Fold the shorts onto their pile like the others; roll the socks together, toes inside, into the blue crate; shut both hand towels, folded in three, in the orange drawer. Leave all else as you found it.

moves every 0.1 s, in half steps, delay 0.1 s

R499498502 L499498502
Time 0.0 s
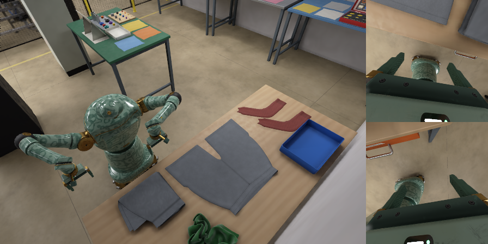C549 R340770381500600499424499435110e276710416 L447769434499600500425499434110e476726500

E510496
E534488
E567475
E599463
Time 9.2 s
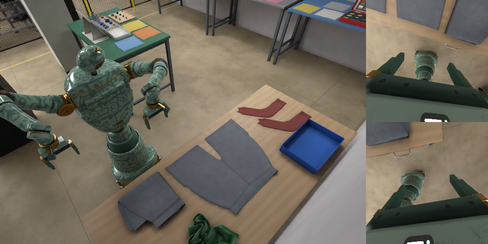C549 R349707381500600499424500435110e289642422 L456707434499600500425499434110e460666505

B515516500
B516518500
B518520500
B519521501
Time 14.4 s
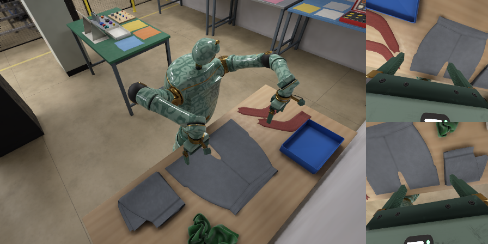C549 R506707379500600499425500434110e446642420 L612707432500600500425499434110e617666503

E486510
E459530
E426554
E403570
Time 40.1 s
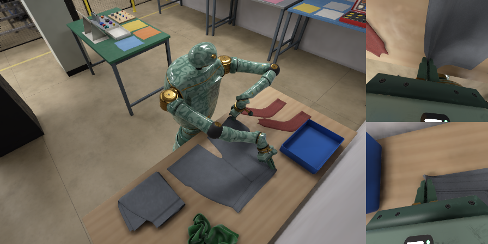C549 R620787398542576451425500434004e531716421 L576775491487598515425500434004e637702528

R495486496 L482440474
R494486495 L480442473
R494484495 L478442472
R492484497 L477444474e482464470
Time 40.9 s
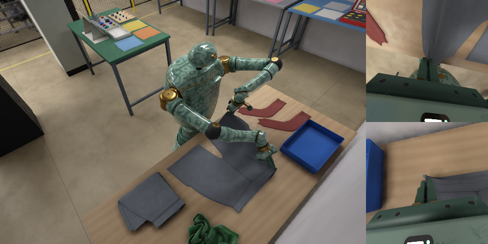C549 R618780396542576451425500434004e528711416 L567750479487598515425500434004e630683515

R491484496 L466454465
R491484496 L464456464
R494484495 L466462465
R494486495 L468468469
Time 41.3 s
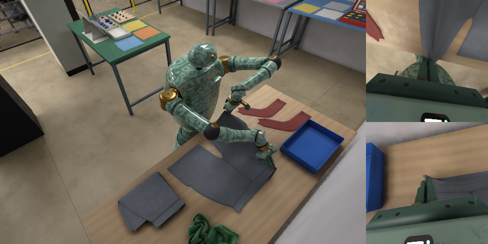C549 R616777395542576451425500434004e526709414 L560740472487598515425500434004e624675507

R495492496 L475476477
R497494498 L483484485
L490492493
hold
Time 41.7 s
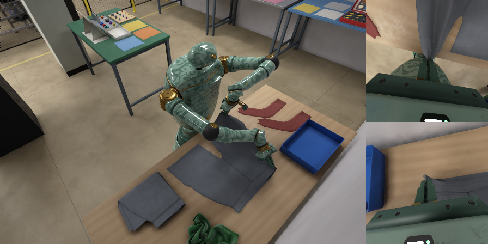C549 R615775394542576451425500434004e525707413 L554735466487598515425500434004e618671502

hold
hold
hold
hold
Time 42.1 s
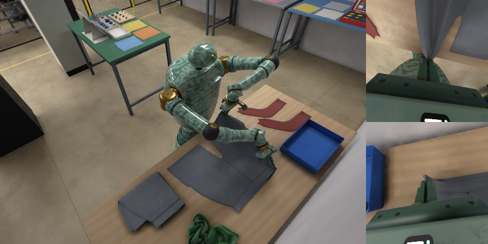C549 R615775394542576451425500434004e525707412 L554735466487598515425500434004e618671502

B500497500
B500490500
L498498499 B500479500
B500468500
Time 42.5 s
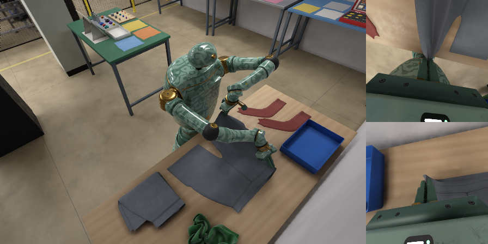C549 R615775393542576451425499434004e524707411 L553735465487598515425499434004e617671500

B500459500
B500452500
R497498500 B500446501
B500442501
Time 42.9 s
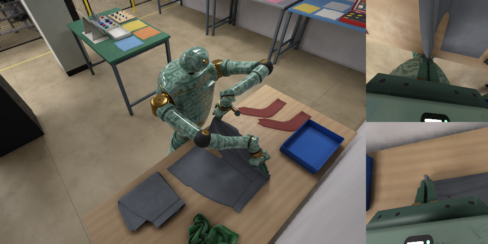C549 R602775382542576451425500434004e511707400 L540734454487598515425500434004e604671489

B500442500
B500443500
B500447500
B500453500
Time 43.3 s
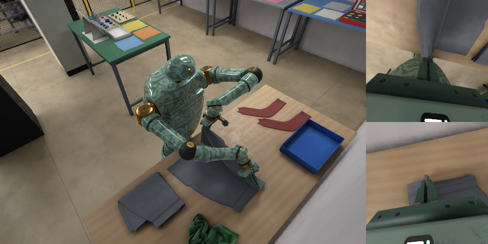C549 R583775365543576451425500434004e493707384 L521734437487598515425500434004e586671473

B500460500
B500469501
B500480500
hold
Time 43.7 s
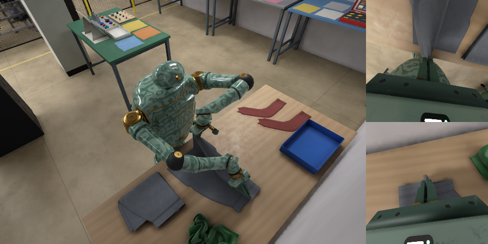C549 R570775354543576451425500434004e480707372 L508734425487598515425500434004e572671462

hold
hold
hold
hold
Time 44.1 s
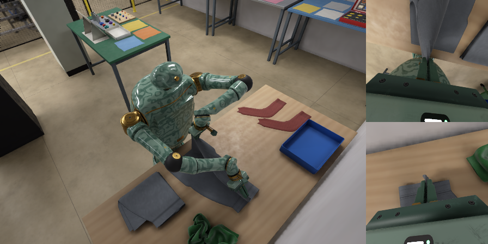C549 R569775353542576451425500434004e478707371 L507734425487598515425500434004e571671460

hold
hold
hold
hold
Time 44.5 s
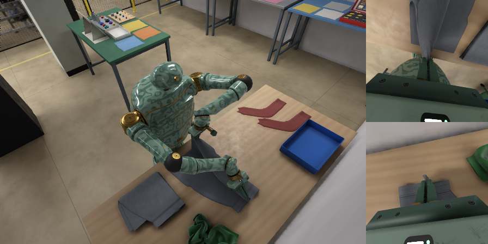C549 R568775353542576451425500434004e478707371 L507734424487598515425500434004e571671460

hold
hold
hold
hold
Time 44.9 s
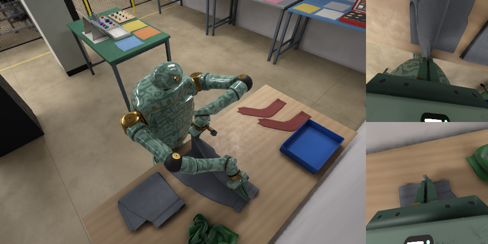C549 R568775352542576451425500434004e478707371 L507734424487598515425500434004e571671460

hold
hold
L505500506
L512500514502500501500
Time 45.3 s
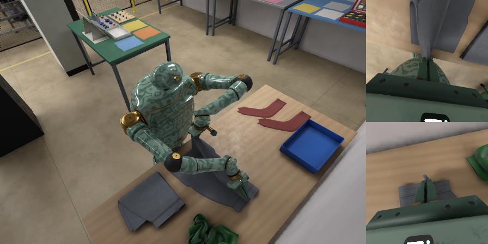C549 R568775352542576451425500434004e478707371 L507734424487598515425500434004e571671460

L521500522503500502500
R500500503 L526502529505500504500
L530504534505500504500
L529508536505500504500
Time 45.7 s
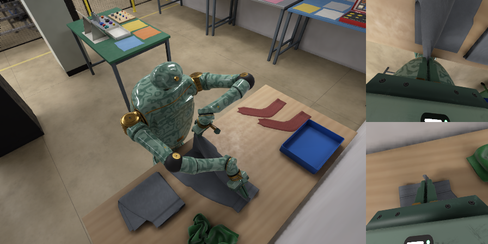C549 R568775353542576451425500434004e478707371 L512735429485597517425500434004e575672465

R499500502 L527510534506500505500
R499502502 L524512532506500505500
R499504502505500496500 L520520530506500505500
R497504500509500491500 L516528529508500506500
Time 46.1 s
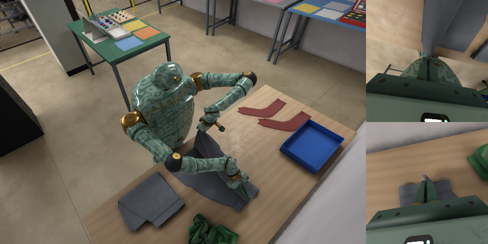C549 R568776353543576452425500434004e478707371 L518738436481596521425500434004e580675473

R496504499510500490500 L510536524510500507500
R497508498510500490500 L503540520510500507500
R497510498511500488500 L496538509508500506500
R496510499512500484500 L487534498504500505500
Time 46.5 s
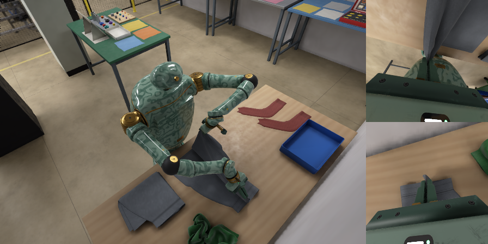C549 R568777353548576457425510435004e475709368 L520746441477593527425500434004e584682476

R494512498512500484500 L478530486504500505500e494534474
R494514495513500485500 L470530480505500504500
R495516496513498485500 L466530478505500504500
R494516498515498483500 L465528477504500505500
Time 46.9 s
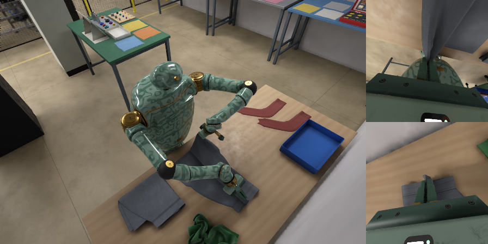C549 R567780352557574464427525436004e470712365 L515753438474591531425501434004e582688470

R492518497513500485500 L466528478504500505500
R494518495512500487500 L470530480
R494518495511500488500 L470530480
R492518497510500490500 L469530482
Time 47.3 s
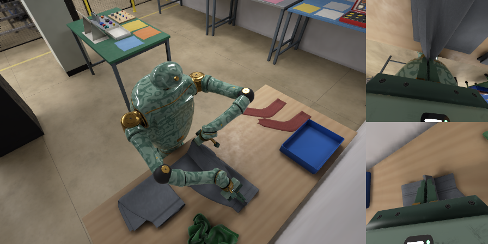C549 R565784351564571471430538439004e464716362 L508760433472590533425500434004e578694462

R494518498507500490500 L472526484
R494516498507500490500 L475522487
R495512496506500492500 L483518490
R497510498504500495500 L487512493
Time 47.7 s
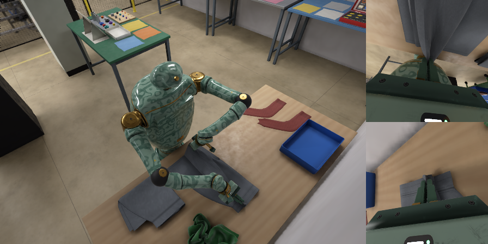C549 R564788350569568475433546442004e461721361 L502765430472590533425500434004e573698455

L492504497
hold
hold
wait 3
R502496501499500502500 L503494502
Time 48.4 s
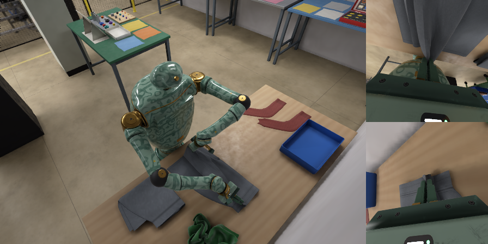C549 R564789350570567475434548442004e460722361 L501766429472590533425500434004e572700454

R503490502498500503500e511482498 L506486505498500499500
R505484504495500506500e517476500 L510474507497500498500
R508478506491500509500 L513466509497500498500
R510474507489500512500 L517460510497500498500
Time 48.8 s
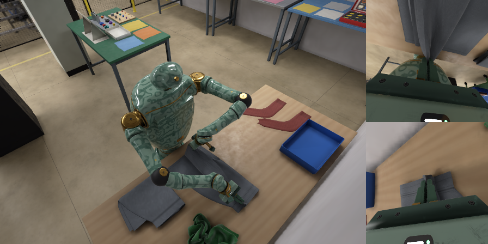C549 R565787350567569473432544441004e461720361 L503763430473591531425500434004e573697455

R510472507488500513500 L521456512496500495500
R510472507488500513500 L523454512496500495500
R509472509488500513500 L523454512495500496500e514468528
R510474510488500513500 L523454512495500496500e513468529
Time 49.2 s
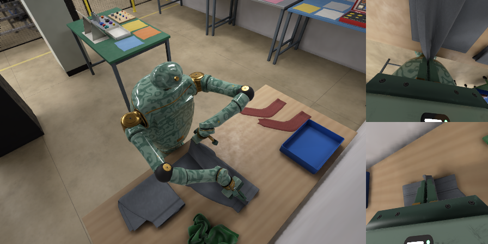C549 R567781352561573468429532437004e466714363 L507753432475593528425500434004e576689460

R512474511488500513500 L525454513496502495500e512466528
R512474511487500515500 L525450513496500495500
R512474511485500517500 L526448512496500495500
R513474512485500517500 L527450510496500495500
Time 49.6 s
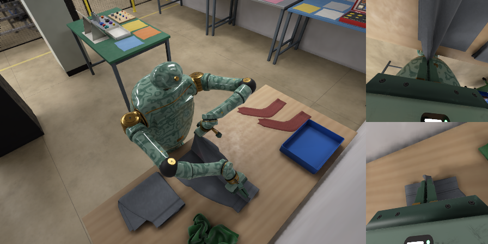C549 R569776354553575461426518435004e472709366 L513743434478595524425500434004e579682467

R515476513484502515500 L526454512495500496500
R513478512485502514500 L528466516495500496500
R513478512489500512500 L529478521
R513482512493500507500 L531488525500500497500
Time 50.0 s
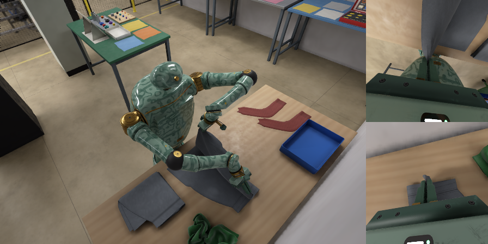C549 R572771357544576453425503434004e480706373 L519734437481596521425499434004e581674475

R512484511 L532494531
R511486513 L533498533
R509488511 L529498531
R507494507 L522498524
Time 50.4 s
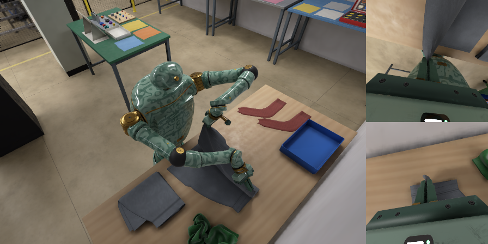C549 R575768359542576451425500434004e483705376 L526733444482596521425500434004e585674485

R505496504 L514498518
L507500510
hold
hold
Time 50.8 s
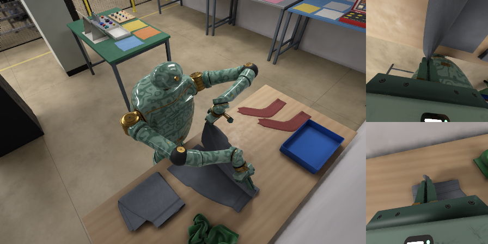C549 R576767360542576451425500434004e484705377 L529733447482596521425500434004e586674490

hold
hold
hold
L499496502
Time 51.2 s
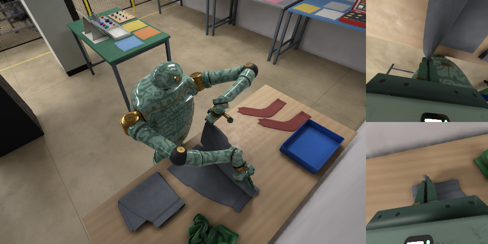C549 R576768360543576451425500434004e484705377 L529733447482596521425500434004e586674490

hold
hold
hold
hold
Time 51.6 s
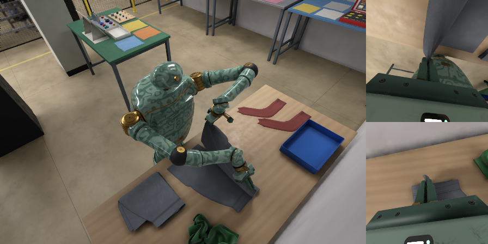C549 R576768360543576451425500434004e484705377 L529733447482596521425500434004e586674490

hold
hold
hold
hold
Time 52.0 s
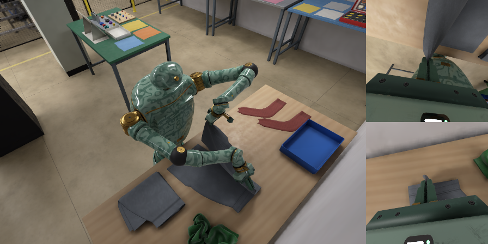C549 R576768360543576451425500434004e484705377 L529733447482596521425500434004e586674490

hold
hold
hold
hold
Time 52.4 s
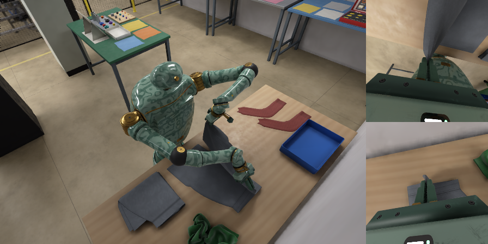C549 R576768360543576451425500434004e484705377 L529733447482596521425500434004e586674490

hold
hold
hold
hold
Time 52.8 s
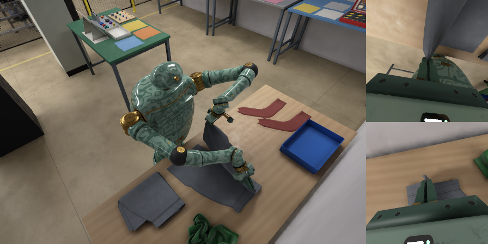C549 R576768360543576451425500434004e484705377 L529733447482596521425500434004e586674490

hold
hold
hold
hold
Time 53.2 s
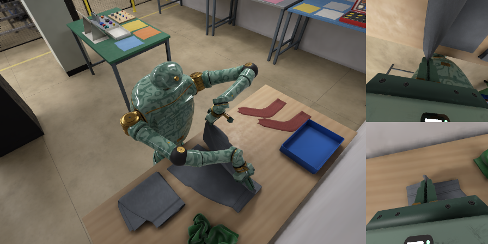C549 R576768360543576451425500434004e484705377 L529733447482596521425500434004e586674490

hold
hold
hold
hold
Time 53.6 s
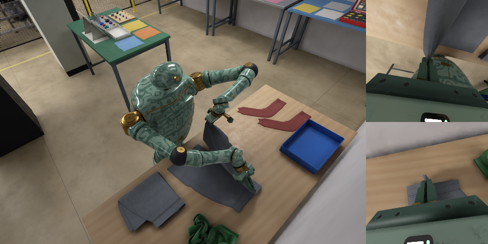C549 R576768360543576451425500434004e484705377 L529733447482596521425500434004e586674490

hold
hold
hold
hold
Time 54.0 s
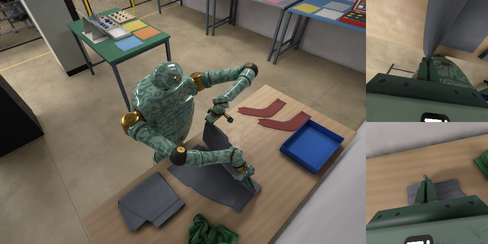C549 R576768360543576451425500434004e484705377 L529733447482596521425500434004e586674490

hold
hold
hold
hold
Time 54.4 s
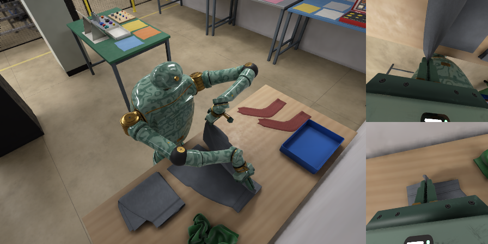C549 R576768360543576451425500434004e484705377 L529733447482596521425500434004e586674490

hold
hold
L497506500
L497514500502500501500
R497502500 L494524501
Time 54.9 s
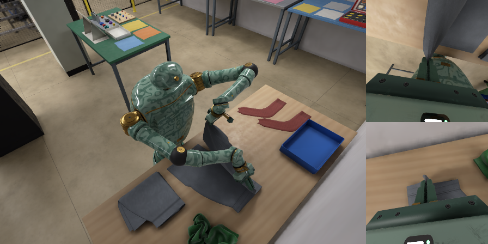C549 R576768360543576451425500434004e484705377 L529734447482596521425500434004e586675490

R497506500 L492530501502500504500
R497508500 L489534502502500504500e505536489
R496510499e500498500 L488538499503500502500e506536482
R492514497504500498500 L484540498505500504500e500532476
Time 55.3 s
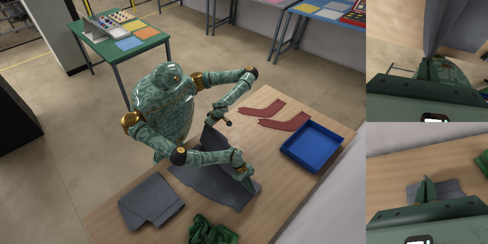C549 R576769360543576451425500434004e484706377 L528740447480595523425500434004e587680488

R490516497506500495500 L478538496505500506500e497528473
R485520494507500493500 L475536494507500507500
R483522490507500490500 L474534491505500506500
R484522488510500490500 L473534490504500505500
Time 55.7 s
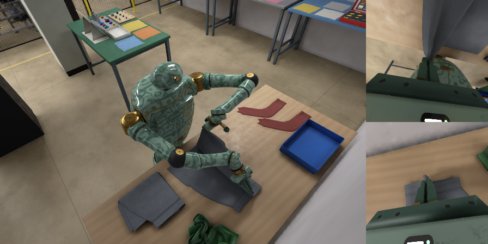C549 R574772359545577454425505434004e482706375 L524749446477593527425500434004e587686482

R485520489511498488500 L473532490504500505500
R484518491511500488500 L472530487
R484518491511500488500 L473530483503500502500
R486518492512500487500 L471528482
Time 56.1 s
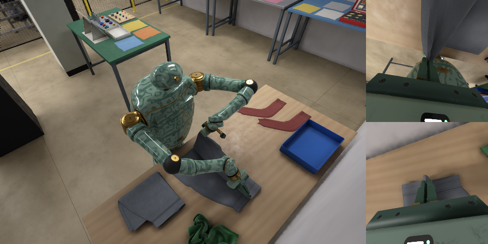C549 R570777357552576460426516435004e476709369 L518756443473592530425500434004e585692475

R486518492511500485500 L470528480503500502500
R486518492511500485500 L470528480
R486518492512500487500 L470526480500500503500
R486518492511500488500 L470526480502500504500
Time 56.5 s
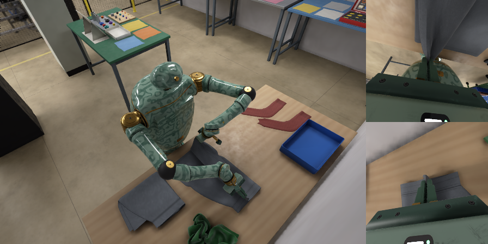C549 R568781355559573466428529437004e469713364 L512762439472590533425501434004e581697467

R487516493510498490500 L470526480
R487518493510498490500 L469526482502500504500
R487518493510500490500 L470524480502500504500
R487516493508500489500e479514492 L471522482503500502500
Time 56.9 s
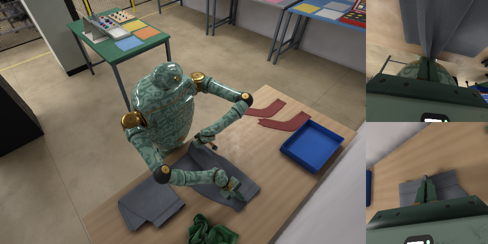C549 R565785353565571472431539439004e464717361 L505768435470589534425500434004e577702460

R490512493507500490500e483510493 L477518484e481524479
R491510496506500495500 L481512489502500501500
R494508498505500496500 L487508493
L492504497
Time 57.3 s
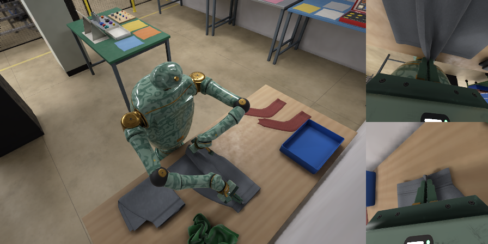C549 R563788351569568475433547442004e460720360 L500772431469588536425501434004e573707455

L497502500499500502500
hold
L500498500
hold
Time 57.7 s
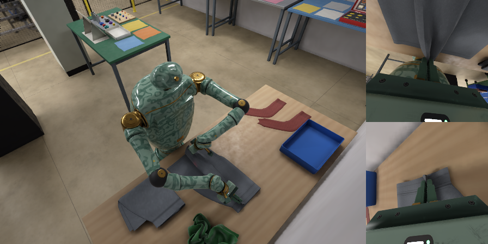C549 R562789351570567476434548442004e459721360 L500773431468588536425500434004e572708454

hold
R498498499
R497500498
R492500494
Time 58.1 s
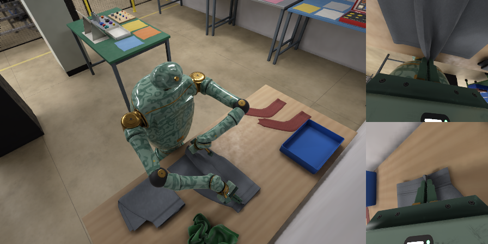C549 R562789351570567476434548442004e459721360 L499773430468588536425500434004e572708454

R489500495
R489500495
R489500495
R491500496
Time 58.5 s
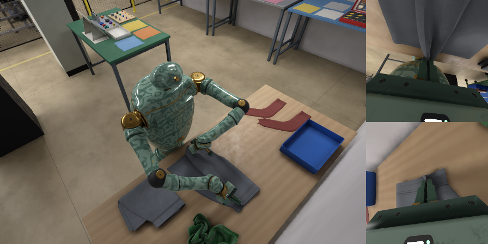C549 R560789350570567476434548442004e457721359 L499773430468588536425500434004e572708454

R494500495
R497500498
hold
hold
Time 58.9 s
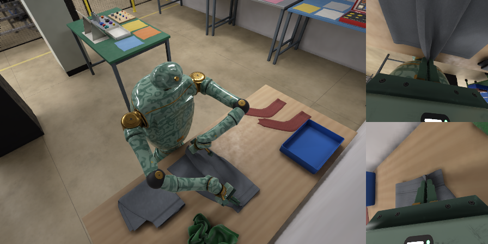C549 R559789349570567476434548442004e456721358 L499773430468588536425500434004e572708454

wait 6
R500498500500500500510
R500496500500500500507
R497496500500500500506
R497494500
R497494498498500499510
